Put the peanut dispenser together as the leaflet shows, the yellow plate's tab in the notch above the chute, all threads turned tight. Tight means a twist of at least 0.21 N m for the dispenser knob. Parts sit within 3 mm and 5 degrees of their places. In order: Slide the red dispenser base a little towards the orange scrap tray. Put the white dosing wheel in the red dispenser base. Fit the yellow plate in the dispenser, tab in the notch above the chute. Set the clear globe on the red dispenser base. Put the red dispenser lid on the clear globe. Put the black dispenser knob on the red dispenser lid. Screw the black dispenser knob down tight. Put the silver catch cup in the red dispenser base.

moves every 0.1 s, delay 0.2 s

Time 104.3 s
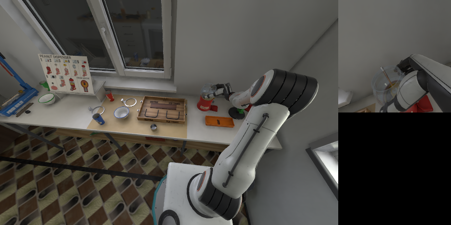C552 R579659427435560547559501581120t522493677i530636679m506633678r483631673l460646646e565551304

hold
Rt499514502i500494501m499494500
hold
Rt500510502i500495501m500496500
Rt500503500i500498500m500499500
Rt500499500i500501500m501500500r500501500
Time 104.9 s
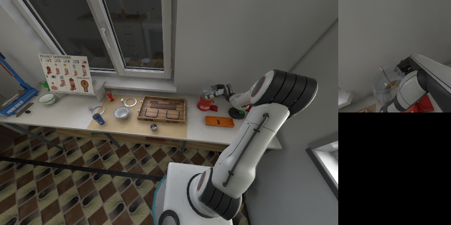C552 R579659426434558548559501581121t521493677i530637679m506633678r483631673l460646646e566552304

Rt500499500m500501500r500502500
Rt501499500i500502500m500502500r500503500
Rt501498500i500503500m500503500r500503500
Rt500495499i500503501m500507500r500507500
Rt500495499i500505500m500514500r500515500
Ri500507498r500514500l500501500
Rt500498500
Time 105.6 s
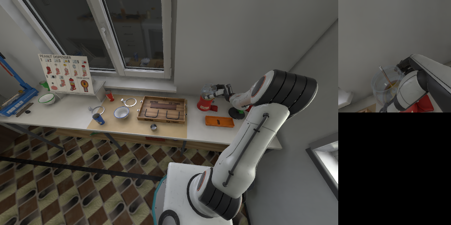C552 R579659426434558547559501581130t522488676i530642679m506637678r483636673l460646646e566552304

Rr500502500
hold
hold
R502496497
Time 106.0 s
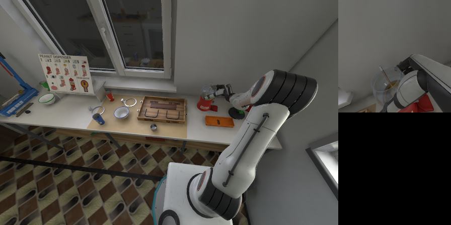C552 R579659426434558547559501581136t522484675i530644678m506649678r482650673l460646646e566552304

R506492494
R511487491
R514483488
R517480487
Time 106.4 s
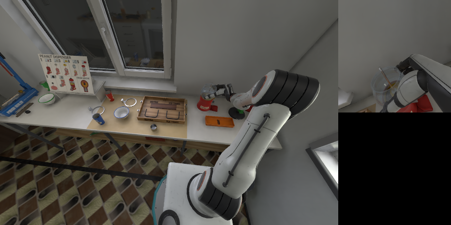C552 R580658425434558548559501581136t522484675i530644678m506649678r482650673l460645647e566551303

R518478486
R518478486
R518479486
R518478486
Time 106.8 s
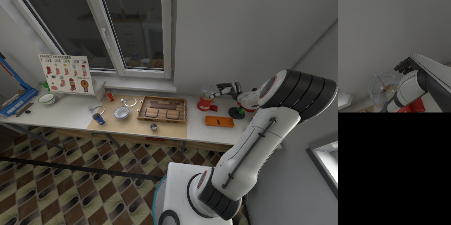C552 R587651421434558548559501580136t522484675i530644678m506649678r482650673l460645647e566548297

R518477486
R518475486
R517475487
R513478489
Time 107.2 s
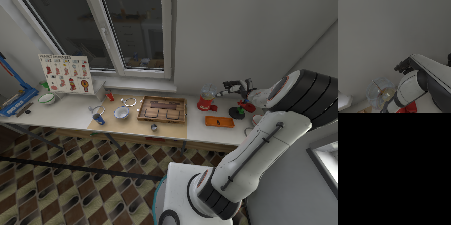C552 R596640414434558548559501580136t522484675i530644678m506649678r482650673l460645647e567545291

R509484492
R504492497
hold
hold
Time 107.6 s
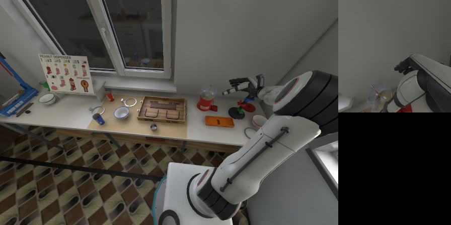C552 R601632410434559548559501580136t522484675i530644678m506649678r482650673l460645647e566543287

R499499499
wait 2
Ri500504498m500499500
Ri497504498m499479499r500489501l500499500
Ri495505498m500434478r500446494l503472509
Ri493506498m502424450r502413457l508429496
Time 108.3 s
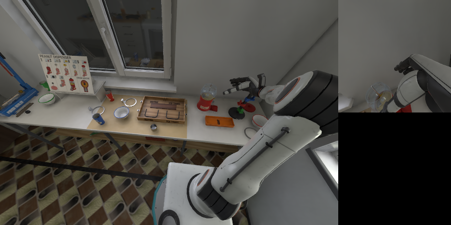C552 R602631410434559547559501581136t522484675i530644678m506649678r482650673l460645647e566543287

Ri495505498m504445434r503428429l510416457
Ri497502499m503479453r502468434l505448433
hold
Rr501500491l500502478
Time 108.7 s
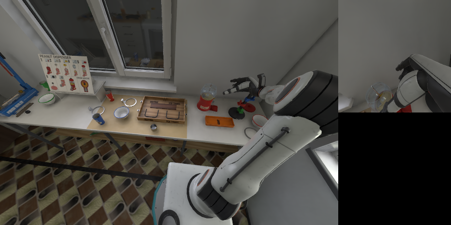C552 R602631410434559547559501581101t522485675i523648676m508567627r484561629l468569639e566543287

Rr501500497l501500493
Rl501500497
Rr500501498l501500498
Rt500503501
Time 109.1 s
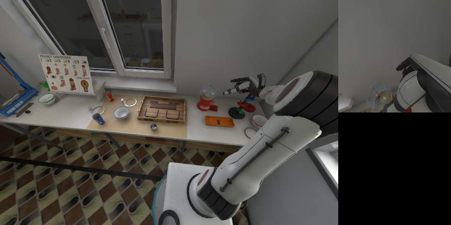C552 R602631410434559547559501581099t522485675i522649676m509562606r486556595l469555587e566543287

R500501495500501499500t500512502i500494502
R501503490500502499500t500517501i500489502
R504506482500503499500i500488501
R508510474499504498500t500510500i500489500
R511513469499506498500t499511500i499490500
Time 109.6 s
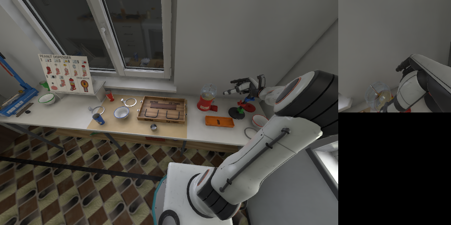C552 R602632409435559548560501580089t522493677i522645677m509562606r486557594l470555585e565542286

R514514467498506498500t500514500i500488500
R517514468498506498500t500512500i500489500
R520514470498506498500t500510500i500490500
R522514472498506498500t500509500i500489500
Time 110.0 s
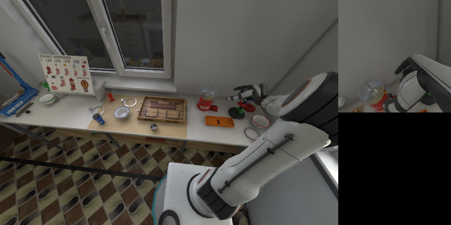C552 R608637396441561553567500574061t521511677i521626678m509562606r486557594l470555585e564539280

R524514474498506498500t500509500i500489500
R527514477497506498500t500509500i500488500
R529514480497506498500t500509500i500488500
R530514484498506498500t500500499i500497500m500500499
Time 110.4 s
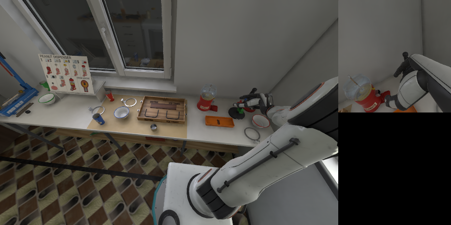C552 R618644384448564557574500568041t521524677i522612678m509562606r486557594l470555585e565539277

R531514487498506498500t500506499i500493499m500500497r500500498l500500498
R533514492498506498500t500503500i500497500m499500500r500500501l500500499
R535513496498506498500t500503501r500500501
R535513501498506498500t500501500i500497500m500500501r500500501
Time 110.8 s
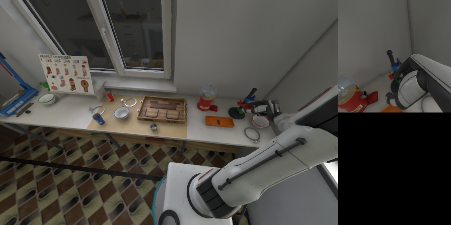C552 R632651377455567559579500561030t521530676i522602678m509562605r486557593l470555584e571541277

R533513505498506498500t501507499i501490498m500501497r500501497l500501498
R532513509498505498500t500501500i500499500m500501500r499500500l500500501
R532513513498505498500t500498500i499503500r500500501
R531512517498505498500
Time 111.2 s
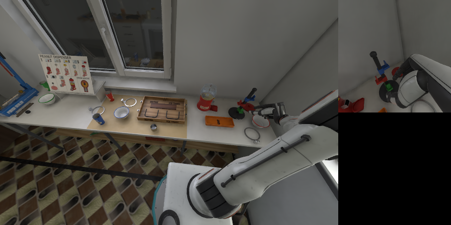C552 R645656377460569560583500555024t521534676i522598678m509561605r486557594l470555584e579546280

R528511521498505498500m500500501
R527511524498505498500
R526511525499505498500
R524510526499504498500
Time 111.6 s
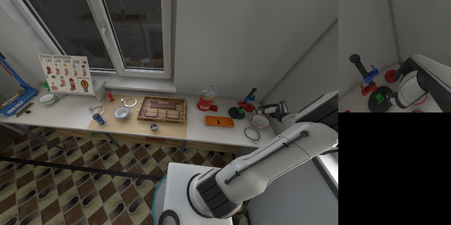C552 R661663384465572560587501549026t521534676i522599678m509562605r486557594l469555585e587554285

R521508527499504498500
R516506523
R511504516500503498500
R505501510
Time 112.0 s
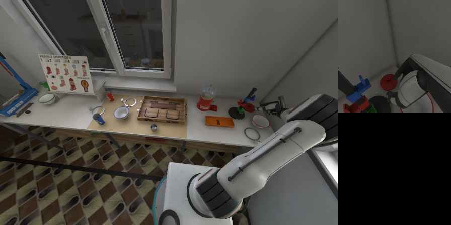C552 R671668393468574560589501545026t521533676i522599678m509562605r486557594l469555585e593563292

hold
R499497501
hold
hold
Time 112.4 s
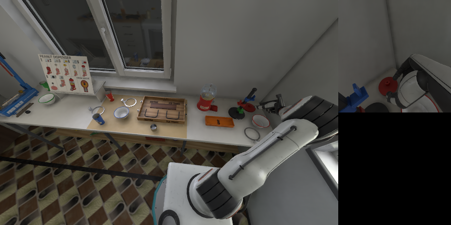C552 R676671399471574560590500543026t521533676i522599678m509562605r486557594l469555585e595567295

hold
hold
hold
R499498499
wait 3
R500502503
R501506507500499500500
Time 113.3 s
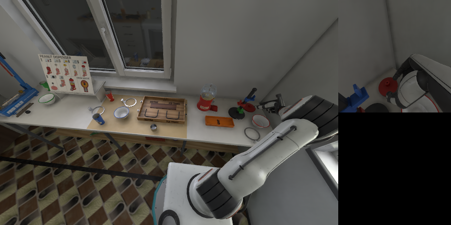C552 R676670400472574561590500543026t521533676i522599678m509562605r486557594l469555585e595567295

R503513513
R506517518500499500500
R507520522500498500500
R507521524501498500500
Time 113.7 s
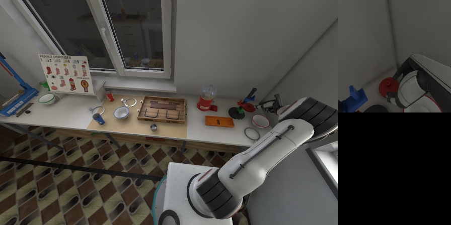C552 R677675404471574560590500544026t521533676i522599678m509562605r486557594l469555585e597571297

R506521522501499499500
R506521521501499499500
R505520518
R503519515
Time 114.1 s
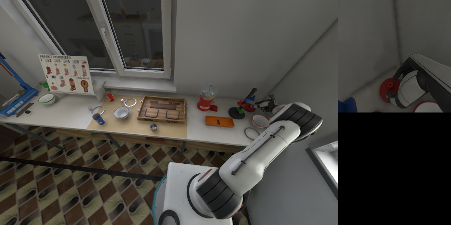C552 R680685413468574559588501547026t521533676i522599678m509562605r486557594l469555585e601584303

R501516511
R501512507
R501508504
R500504502
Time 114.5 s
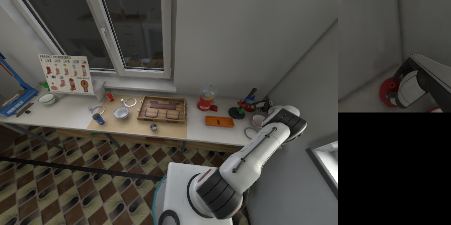C552 R682693419468574559588500548026t521533676i522599678m509562605r486557594l469555585e604595307

R499500501
hold
hold
hold
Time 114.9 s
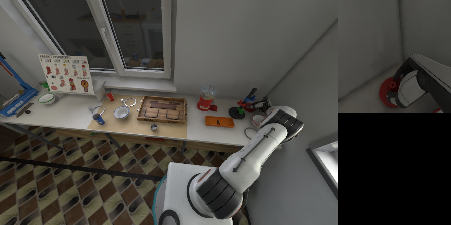C552 R682695421468574559588500547026t521533676i522599678m509562605r486557594l469555585e604598308

R499499499
R499499498t500502500i500498500
Rt500504500i500496500
hold
Rt500504500i500496500
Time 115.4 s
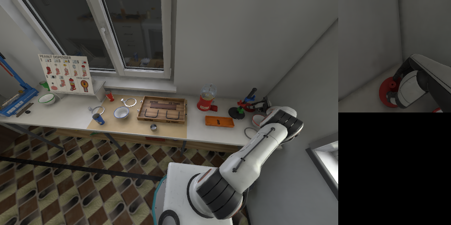C552 R682695420469574559588500547025t522534676i522599678m509562605r486557594l469555585e604598308

Ri500496500
Rt500503500i500496500
Rt500503500i500496500
Rt500503500i500496500
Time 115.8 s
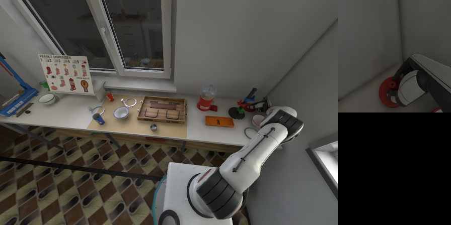C552 R682695420469574559588500547018t522539676i522594678m509562605r486557594l469555585e604598308

Rt500503500i500496500
Rt500503500i500495500
Rt499503500i500495500
Rt499503500i499500500
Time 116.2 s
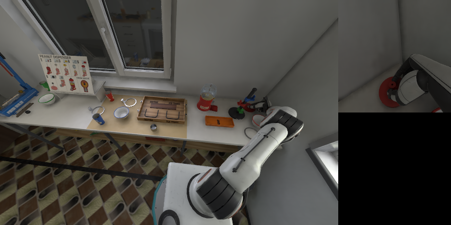C552 R682695420469574559588500547012t522542676i522589678m509562605r486557594l469555585e604598308

R499499499t500501500i500497499
Rt501506499i501492498m500500497r500500497l501500498
Rt501511497i502487496m500499495r500500496l501501496
Rt501513496i502487496r500500496
Rt501514496i502487496m500500495r500500496l501501496
